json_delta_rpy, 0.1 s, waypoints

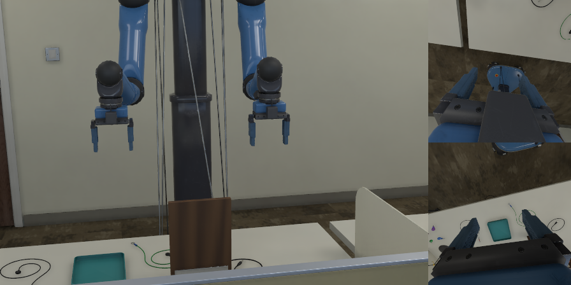R 538 -297 293, 0 0 -100, 0 100 0, 94. L 550 181 293, 0 0 -100, 0 -100 0, 94. Camera 2258 -212 719, -96 13 -24, 13 99 -1

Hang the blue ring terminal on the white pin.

{}
